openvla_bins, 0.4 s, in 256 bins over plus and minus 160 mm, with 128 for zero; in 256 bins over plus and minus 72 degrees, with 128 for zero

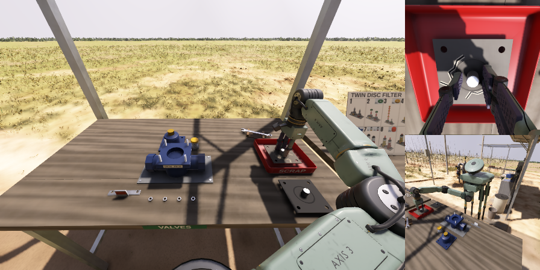R 375 69 628, 0 81 58, 0 -58 81, 34. Base. Camera 465, 0 -81 -58

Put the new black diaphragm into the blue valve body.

127 112 108 128 128 128 71 128 128 128
